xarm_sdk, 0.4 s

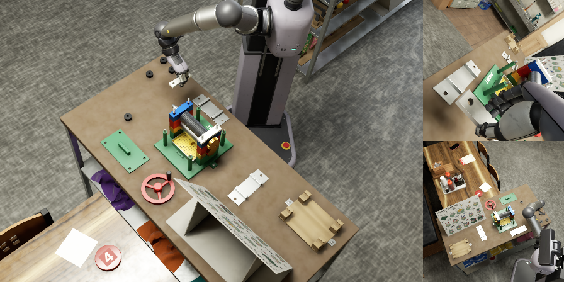R 217 -419 131, 2 -3 -100, 80 60 -1, 18, tips 11 24 106, 18 55 107, 4 55 108, -11 68 102. Base. Camera 1484 -454 1646, -54 8 -84, 5 100 6
arm.set_servo_cartesian([217.3, -418.7, 130.9, -179.6, 2.1, 126.6])
arm.set_gripper_position(194)
arm.move_thumb(11.3, 23.7, 106.4)
arm.move_index(18.3, 54.6, 106.8)
arm.move_middle(4.3, 54.7, 107.6)
arm.move_ring(-10.6, 68.1, 102.1)
base.move(0.0, 0.0, 0.0)

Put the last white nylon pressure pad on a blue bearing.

arm.set_servo_cartesian([299.1, -418.2, 199.6, -180.0, 2.0, 127.3])
arm.set_gripper_position(39)
arm.move_thumb(12.2, 50.1, 97.8)
arm.move_index(17.5, 43.9, 103.9)
arm.move_middle(4.3, 39.6, 101.4)
arm.move_ring(-10.6, 68.3, 102.1)
base.move(0.1, 0.1, 0.0)
